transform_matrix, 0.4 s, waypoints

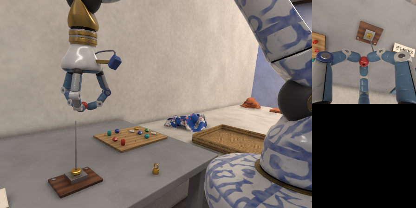R 385 371 174, 0 1 -100, 1 100 1, 15, tips 0 -16 132, 14 7 132, -13 7 131. Base. Camera -72 486 272, 80 -58 -16, -57 -82 7
matrix: -1.000 0.008 0.001 0.385 0.008 1.000 0.005 0.371 -0.001 0.005 -1.000 0.174; gripper: 0.015; thumb: 0.000 -0.016 0.132; index: 0.014 0.007 0.132; middle: -0.013 0.007 0.131
base: 0.000 0.000 0.000

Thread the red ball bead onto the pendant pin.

matrix: -1.000 0.005 -0.001 0.373 0.005 1.000 0.011 0.390 0.001 0.011 -1.000 0.167; gripper: 0.000; thumb: 0.000 -0.012 0.129; index: 0.008 0.002 0.128; middle: -0.008 0.004 0.128
